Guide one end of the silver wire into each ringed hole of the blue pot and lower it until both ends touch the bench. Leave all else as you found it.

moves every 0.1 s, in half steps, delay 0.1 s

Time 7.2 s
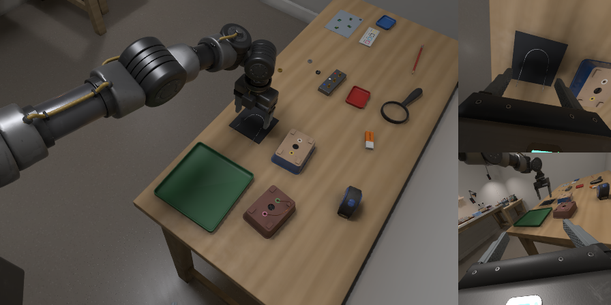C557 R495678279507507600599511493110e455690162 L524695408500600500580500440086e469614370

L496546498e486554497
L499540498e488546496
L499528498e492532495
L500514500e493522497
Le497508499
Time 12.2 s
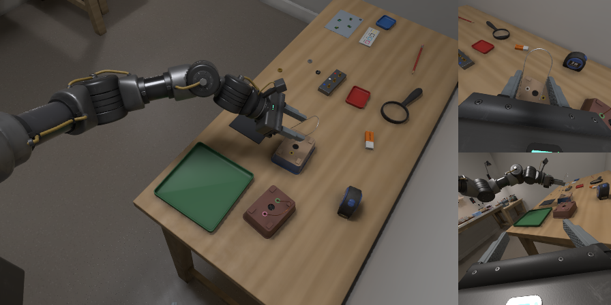C557 R495678279507507600599511493110e455690162 L556678386586549488480513403051e435645381

L497504492484536489500
L497506492483536492500
L496506493483532492500
L498502497486524492500e576440478
L496500500492514495500e551460480
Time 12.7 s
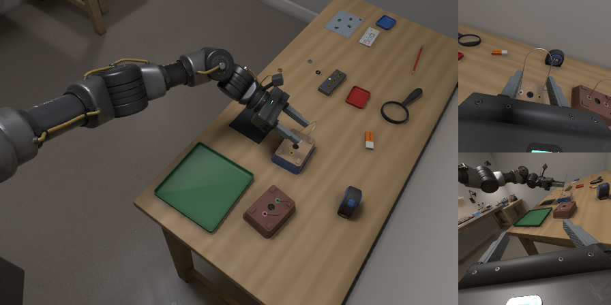C557 R495678279507507600599511492110e455690162 L555680384582539458453503412051e450635379

L494498501496508498500
L497500499
hold
hold
hold
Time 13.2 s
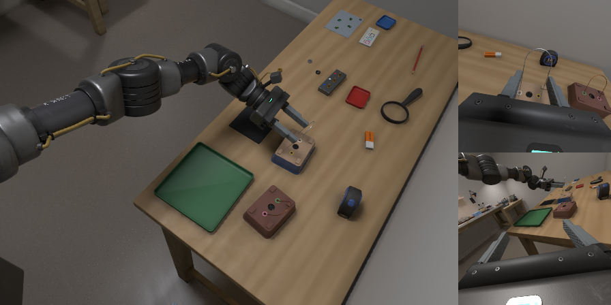C557 R495678279507507600599511493110e455690162 L555680384578534448445500417051e457629376

hold
hold
L512504493501500502500
L521510485e511504491
L521512485
L510514494
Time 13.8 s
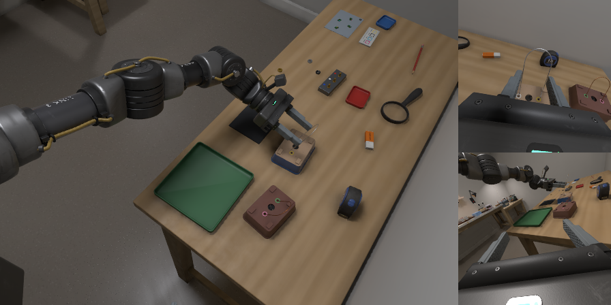C557 R495678279507507600599511493110e455690162 L557681382578535448444500417051e459629374

L504510500500498500500
L500508500
L497508502
L497508502
hold
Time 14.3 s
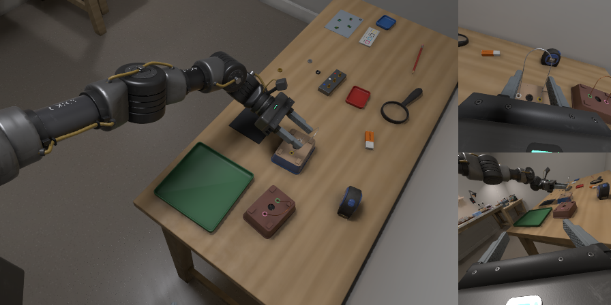C557 R495678279507507600599511493110e455690162 L558684382578535449445500416051e460631373

L500502500
L500500500
hold
hold
L498506501
L495512503
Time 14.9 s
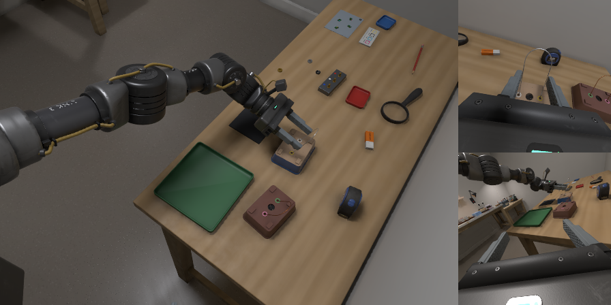C557 R495678279507507600599511493110e455690162 L558684382578535449445500416051e460631372

L493520504
L492524505
L493528504
L493526504
L494520501
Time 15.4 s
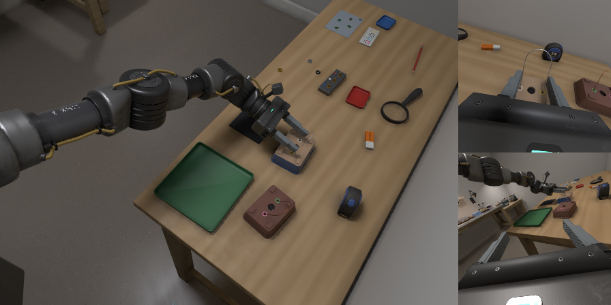C557 R495678279507507600599511493110e455690162 L556689383578535449445500416051e462634370

L493514504
L497508502
hold
hold
hold
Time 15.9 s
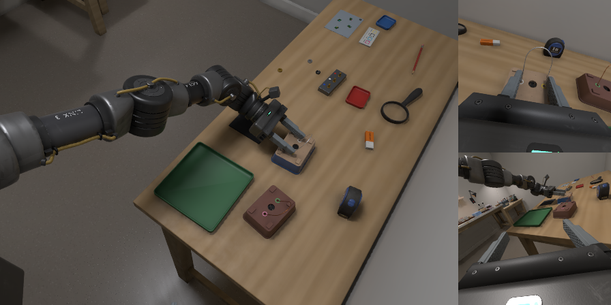C557 R495678279507507600599511493110e455690162 L555692384578535448445500416051e462636368

L500500500501500502519
hold
hold
hold
hold
hold
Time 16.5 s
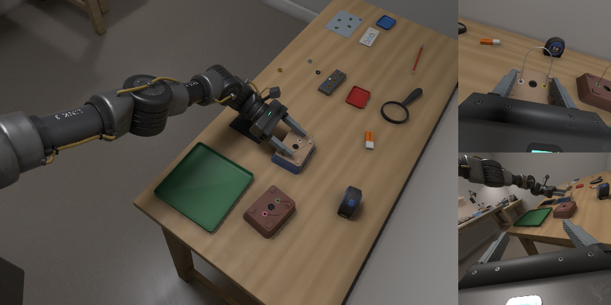C557 R495678279507507600599511493110e455690162 L555693384578536449445500416070e462636368

L492490505e475496525
L476472515e441488556
L459450528e413480576
L445432537e404472576
L442426536
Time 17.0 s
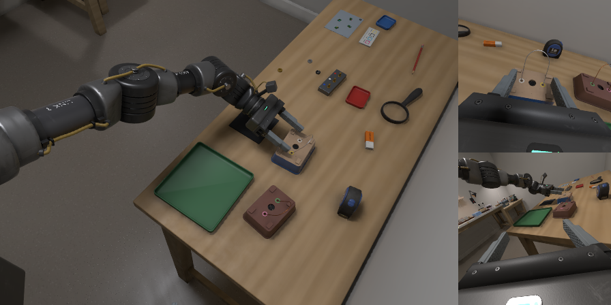C557 R495678279507507600599511493110e456690162 L551688387578536449445500416070e452634378

L448434530
L462452522
L475468516
L488484507
L495494503
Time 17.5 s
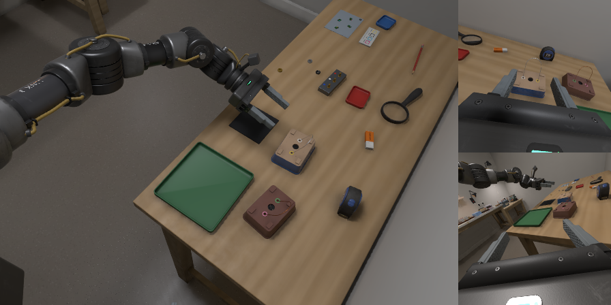C557 R495678279507507600599511493110e455690162 L540674393578536449445500416070e435627389

L500498500
hold
hold
hold
hold
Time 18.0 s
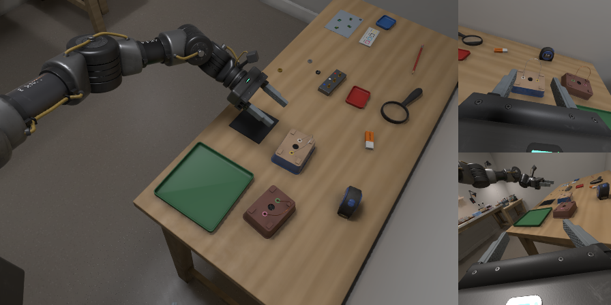C557 R495678279507507600599511493110e455690162 L539673394578536449445500416070e435627389

hold
hold
hold
hold
hold
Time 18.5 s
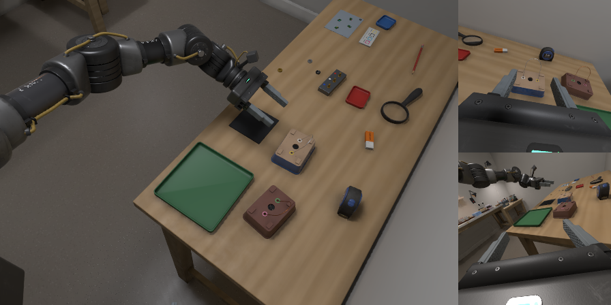C557 R495678279507507600599511493110e455690162 L539673394578536449445500416070e435627389

done
